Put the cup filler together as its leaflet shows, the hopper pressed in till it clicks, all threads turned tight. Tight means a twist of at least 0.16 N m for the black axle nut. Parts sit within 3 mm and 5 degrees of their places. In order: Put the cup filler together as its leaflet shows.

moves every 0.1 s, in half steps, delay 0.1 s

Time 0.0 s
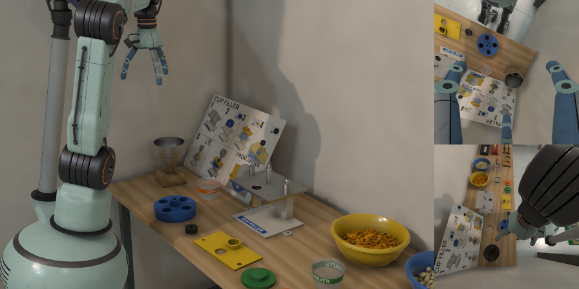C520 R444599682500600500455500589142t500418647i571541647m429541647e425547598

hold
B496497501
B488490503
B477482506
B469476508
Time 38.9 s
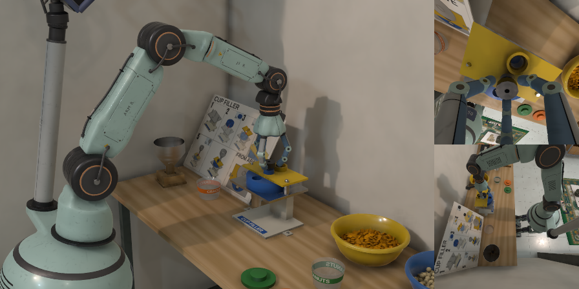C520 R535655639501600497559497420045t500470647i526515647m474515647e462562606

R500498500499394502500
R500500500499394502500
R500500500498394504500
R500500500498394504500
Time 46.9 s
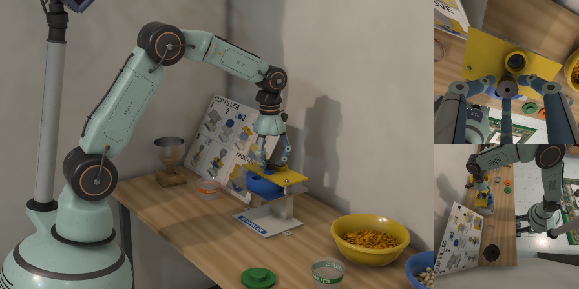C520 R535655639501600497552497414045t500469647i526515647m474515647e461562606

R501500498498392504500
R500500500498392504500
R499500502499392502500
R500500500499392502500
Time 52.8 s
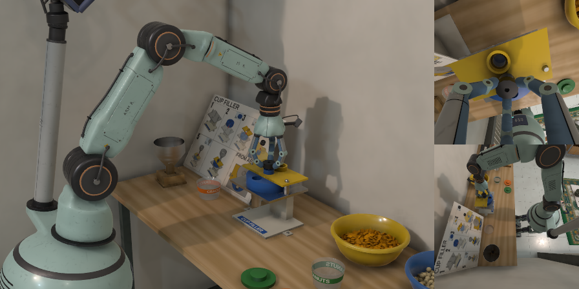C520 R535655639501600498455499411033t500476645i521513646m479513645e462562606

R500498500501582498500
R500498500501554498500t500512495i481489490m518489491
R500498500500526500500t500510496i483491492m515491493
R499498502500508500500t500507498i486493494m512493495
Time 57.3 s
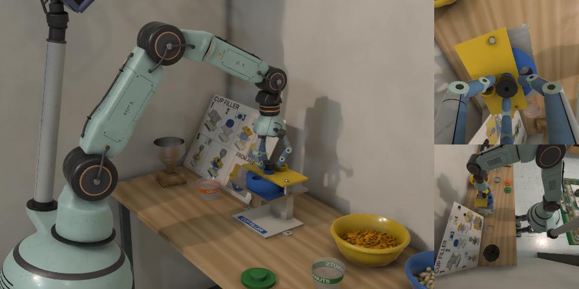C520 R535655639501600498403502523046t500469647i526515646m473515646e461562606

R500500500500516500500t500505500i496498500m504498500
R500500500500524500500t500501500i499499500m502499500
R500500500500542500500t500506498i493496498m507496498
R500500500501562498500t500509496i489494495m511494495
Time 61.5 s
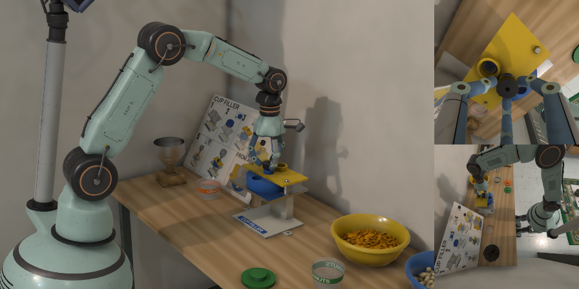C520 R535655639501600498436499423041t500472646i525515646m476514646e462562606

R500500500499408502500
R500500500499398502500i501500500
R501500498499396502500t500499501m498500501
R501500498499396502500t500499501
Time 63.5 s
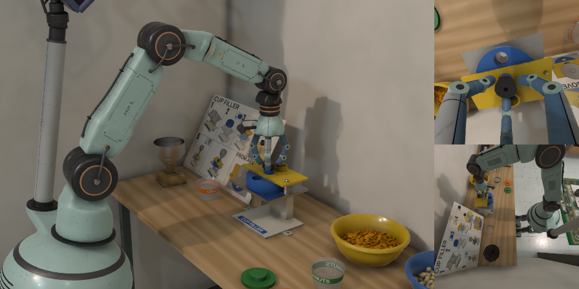C520 R535655639501600498498502600046t500469647i527515646m473515647e461562606

R500500500498394504500
R500500500499408502500
R500500500499434502500
R500500500500462500500
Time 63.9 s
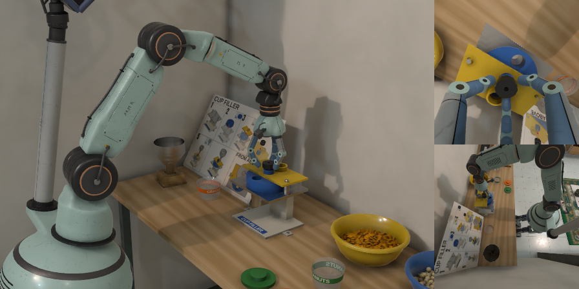C520 R535655639501600498433503574046t500469647i527515646m473515647e462562606

R500500500500484500500
hold
hold
R500500500500504500500t500505500i496498500m505498500
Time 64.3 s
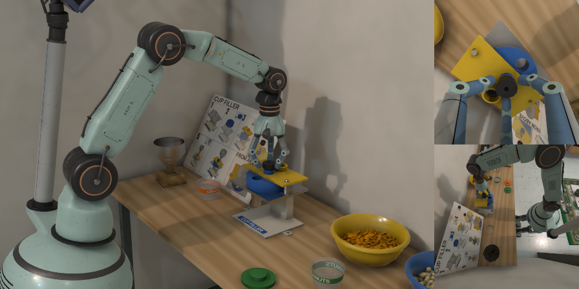C520 R535655639501600498424503565046t500469647i527515646m473515647e461562606

R500500500500510500500
R500500500500516500500t500506500m505497500
R500500500500524500500t500501500m501499500
R500500500501542498500t500505498i495497498m506496497
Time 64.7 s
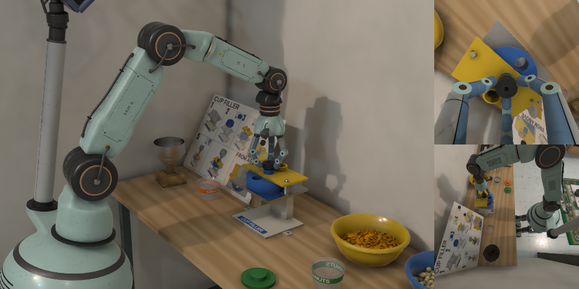C520 R535655639501600498429503570038t500473647i524514646m477513647e462562606

R500500500501562498500t500511496i488493495m512493494
R498500499501582498500t500515493i482490491m517490491
R500500500501594498500i483491492
R499500502501598498500t500515494i483491492m517490492
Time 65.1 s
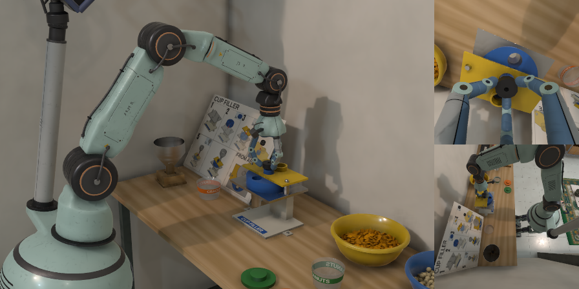C520 R535656639501600498466503594034t500475646i522512646m479512646e462562606

R499498502501600498500t500515494i482490492m518489491
R499498502502602496500
R499500502502600496500m518490491
R497500501501600498500i483490492
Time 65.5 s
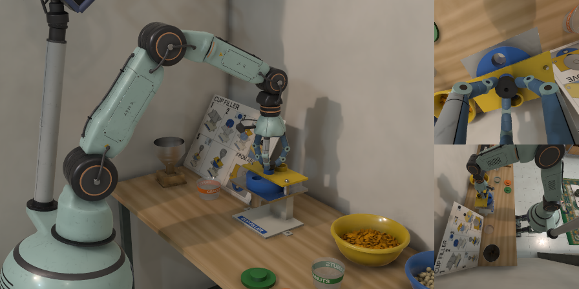C520 R535656639501600498540501592033t500475646i521512645m479512646e462562606

R499500502501602498500
R499500502499600497500
R499498502499600497500
R499500502502600496500
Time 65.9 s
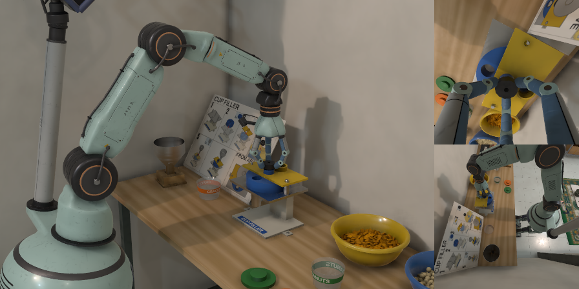C520 R535656639501600497595500532033t500475646i521513645m478512646e462562606

R499500502502602496500
R499498502501602498500
R499500502501600498500
R499500502500602496500
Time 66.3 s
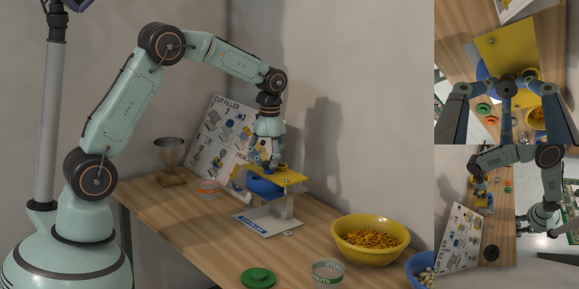C520 R535656639501600498594499467033t500476646i521513646m479512646e462562606

R499498502500602496500
R499500502501600498500
R500500500501596498500i483488490m519488490
R502500501499576497500
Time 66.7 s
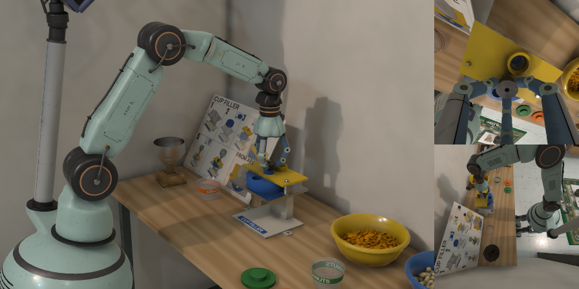C520 R535656639501600498537498407033t500476646i522513646m479513646e462562606

R501500503499552497500
R502498501500526500500i480491490m516486490
R502498501500510500500
Ri478492490m514484491
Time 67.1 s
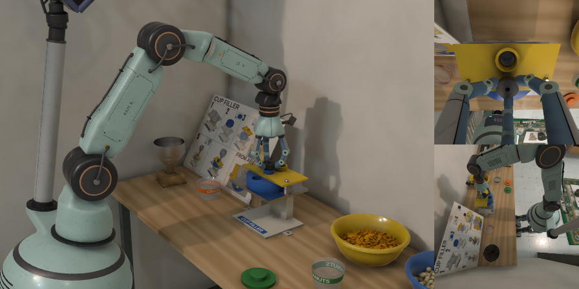C520 R535656639501600498506498400033t500476646i524511646m482515646e462562606

hold
Ri477493490
R502500501500504500500
R502500501500508500500
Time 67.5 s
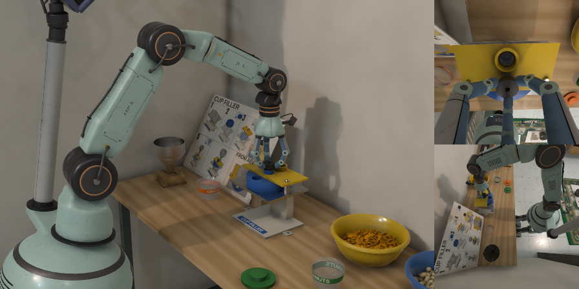C520 R535656639501600498505498400033t500476646i524511646m481514646e461562606

R502498501500514500500m514483490
R502500501500520500500
R502500501499532497500i477494489
R502498501499542497500
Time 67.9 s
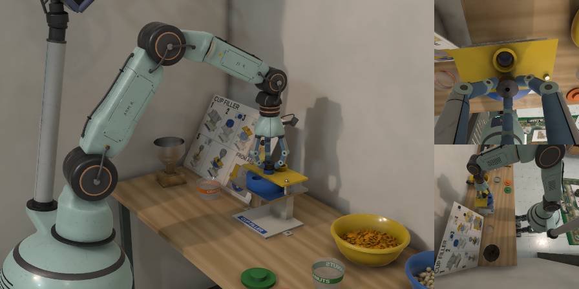C520 R535656639501600498496498400033t500476646i523512646m481514646e462562606

R502498501501546498500i477495490m513482490
R503500499500542500500i475497490m511479491
R500498500500526500500
R499498502500512500500i475502490m510475490
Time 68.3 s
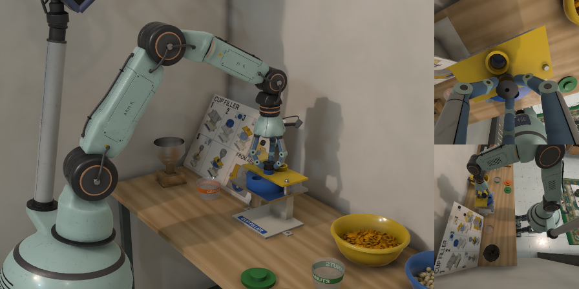C520 R535656639501600498465498406034t500476646i524507645m482518646e462562606

hold
Ri474504490m510473489
hold
hold
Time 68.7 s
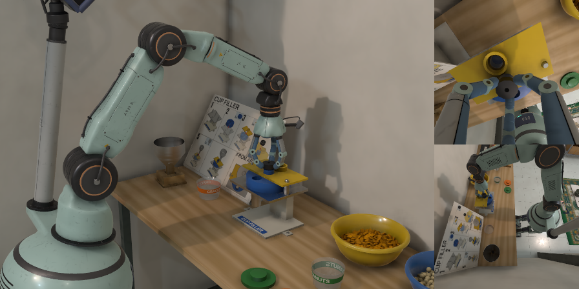C520 R535656639501600498463499407034t500476646i524508645m482518646e462562606

R499498502t500507497i488499496m506487496
Rt500501500i501497500m502503500
R499496502t500498500i503498500m500504500
R500494500t500496500i504499500m498505500
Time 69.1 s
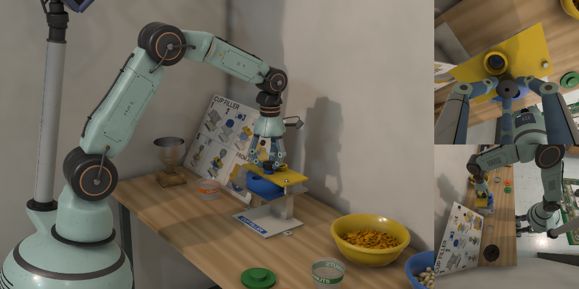C520 R535656639501600498462499407036t500475646i524512646m479515646e462562606

R500486500t500489500i509502500m491507500
R500472500t500477500i521512500m479511500
R496452503500498500500t500468500i527518500m471514500
R491436509500494500500t500463500i531522500m466516500
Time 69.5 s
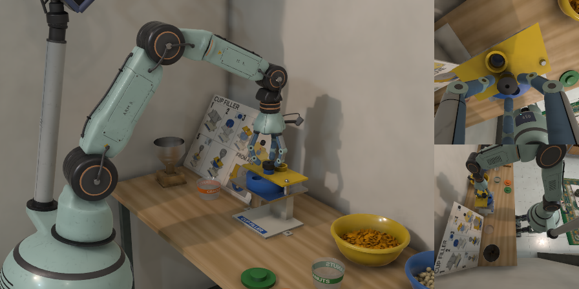C520 R535651639501600498462499408065t500459647i537517647m467523647e460561605

R473432527500486500500
R454440544500476500500m485506499
R440454560499468502500
R432470567499464502500i501501500
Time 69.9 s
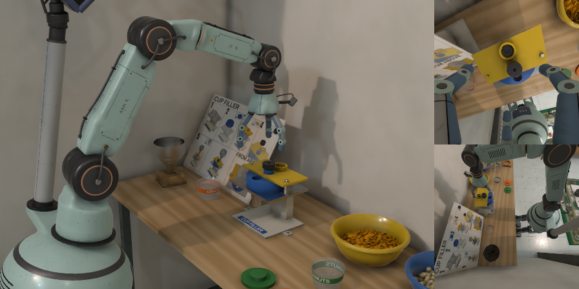C520 R529639644501600498472499404126t500428647i562535647m439536647e455558605

R428482570501462503500
R428490570501462503500
R426496571501462503500
R427500571502464501500
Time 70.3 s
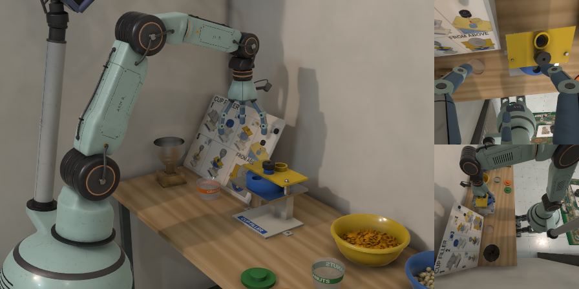C520 R512634661501600498503498400129t500427647i563536647m437536646e447555607

R427504571502462501500
R427508569501462503500
R427512569501464503500
R428516570501464503500
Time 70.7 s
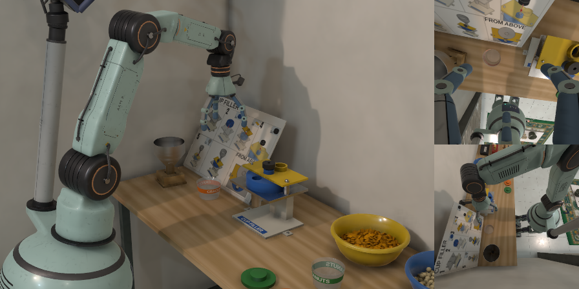C520 R496635677501600498531498405129t500427647i563536647m437536646e444555611

R428518570502462501500
R428520570502462501500
R429522568501464503500
R429526568501464503500
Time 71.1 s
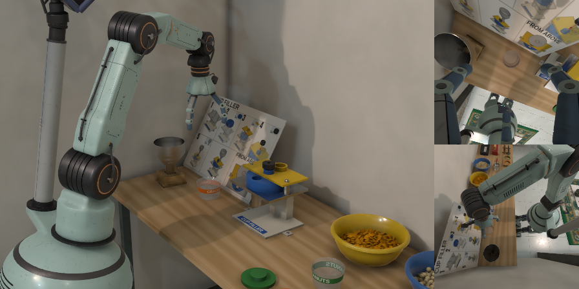C520 R480639692501600499557498418129t500427647i563536647m437536646e442558619

R430528566502464501500
R430532566502462501500
R433538565502462501500
R434546563502464501500
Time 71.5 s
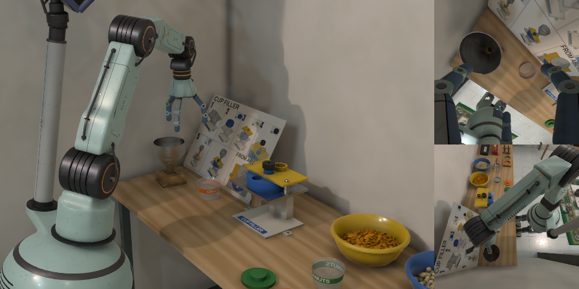C520 R467644705501600499575499434129t500427647i563536647m437536646e441561626

R446554552502474501500
R460556536501486503500
R480546519501494503500
R495532506502498501500
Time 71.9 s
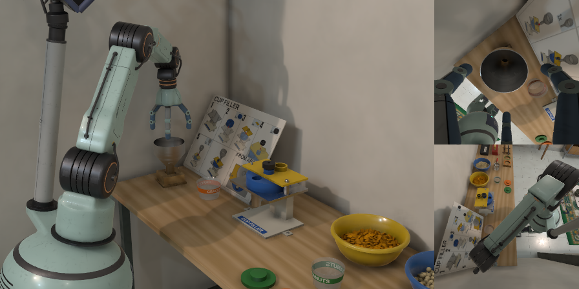C520 R455656716500600499587499450129t500427647i563536647m437536646e438567636

R500514500
R501504498
hold
hold
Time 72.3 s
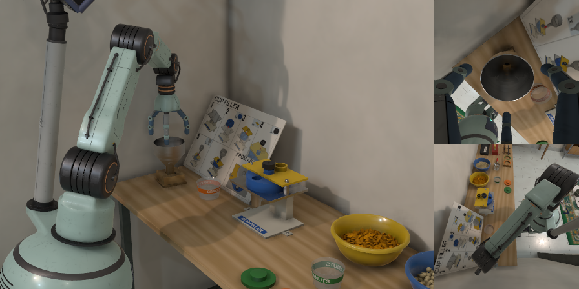C520 R455660717500600500587500451129t500427647i563536647m437536646e439568638

R500500500
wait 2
R500508500
R501518503
R501532503
R502542501
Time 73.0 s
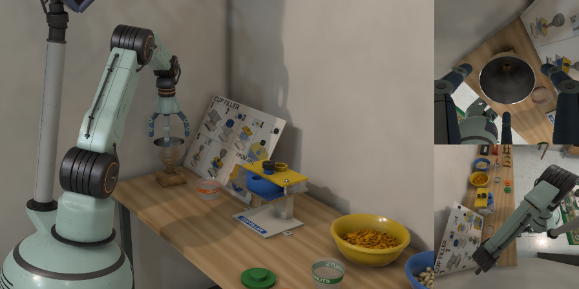C520 R455663717500600500587500451129t500427647i563536647m437536646e439568638

R502548501
R500552500
R498548499
R500538500
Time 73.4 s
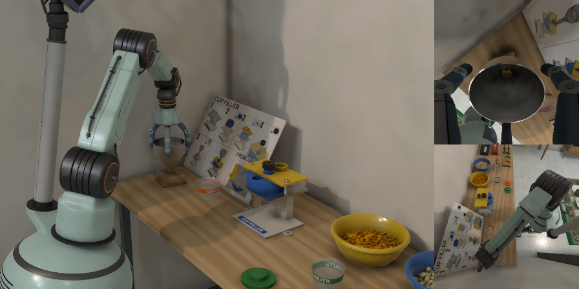C520 R455673718500600500587500451129t500427647i563536647m437536646e440572642

R500530500
R500520500
hold
R500502500
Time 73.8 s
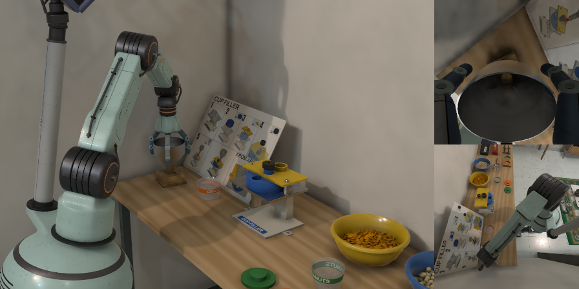C520 R455679718500600500587500451129t500427647i563536647m437536646e440574644

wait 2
Rt500513500i490494500m511494500
hold
Ri490494500m511494500
Rt500505500i490494500m510494500
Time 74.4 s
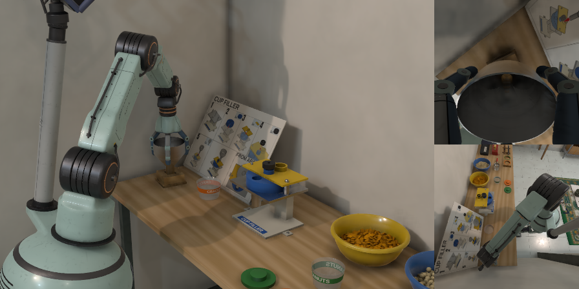C520 R455679718500600500587500451107t500439647i554531647m447531646e440574644

Rt500503500i490494500m511494500
Rt500504500i490494500m511494500
Rt500501500i499500500m501500500
Rt500513500i479489497m520488497
Rt500531496i459477487m541476487
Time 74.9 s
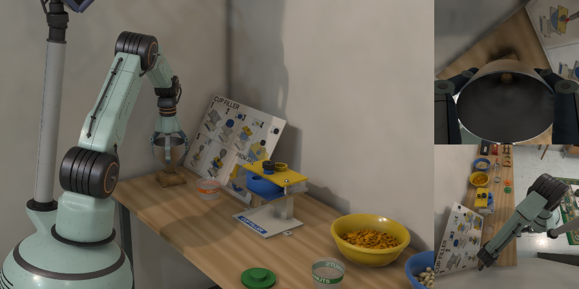C520 R455679718500600500587500451097t500440647i548527647m453527646e440574644

Rt500545490i446469474m554469474
R500496500i450470476m551471475
R500488500i452471478m549471477
R500478500
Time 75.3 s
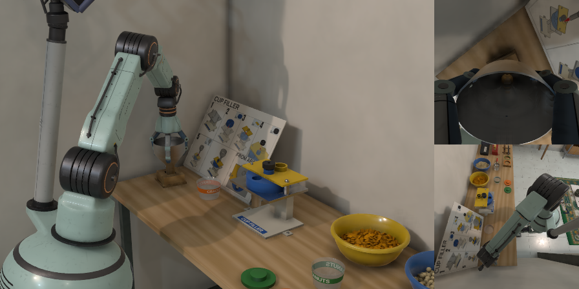C520 R455679718500600500587500451087t500444646i543525645m457525645e440574644

R500470500
R500464500
R500462500
R500458500
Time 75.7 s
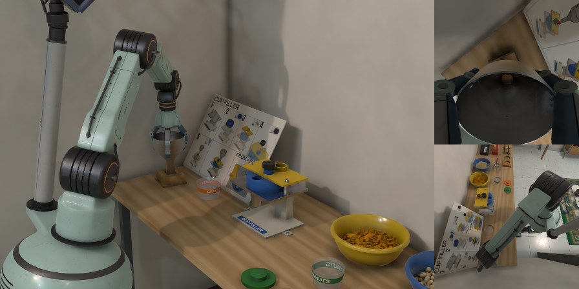C520 R455673718500600500587500451088t500444646i543525645m457525645e440572642

R500452500i452469478m549470477
R500456500
R500470500
R500482500
